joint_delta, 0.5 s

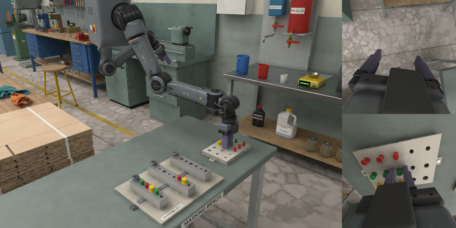R joints 14 16 50 65 12 -86 7, 346 -655 855, 0 0 -100, -95 -32 0, 25. L joints -9 -5 4 135 -45 -92 38, 430 202 1084, 57 0 -82, 0 -100 0, 94. Torso joints 577. Base. Camera -405 -1616 1526, 40 83 -39, 90 -44 -2

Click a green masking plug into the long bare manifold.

R500500501497500504500478 B500500500
